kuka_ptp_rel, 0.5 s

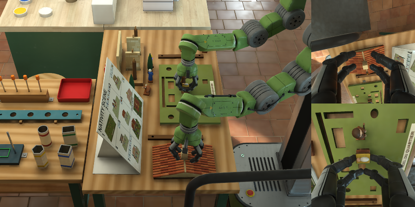R joints -17 -4 59 44 139 122 -24, 518 -62 65, 0 1 -100, -100 1 0, 27, tips 19 -21 146, 18 22 146, -18 7 141, -18 -6 141. L joints 26 22 48 44 62 -149 -158, 555 432 196, 0 0 -100, 98 -22 0, 35, tips 18 26 146, 18 -25 146, -18 -25 146, -18 25 146. Torso joints 755. Base. Camera 680 1337 1383, -1 -70 -71, -100 1 1

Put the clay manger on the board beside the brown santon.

R: PTP_REL {A1 -0.01, A2 0.51, A3 -2.55, A4 0.38, A5 1.83, A6 -2.98, A7 1.96}
R: GRIP(12.6)
L: PTP_REL {A1 0.02, A2 0.03, A3 -0.05, A4 0.00, A5 -0.01, A6 0.03, A7 -0.03}
L: GRIP(35.4)
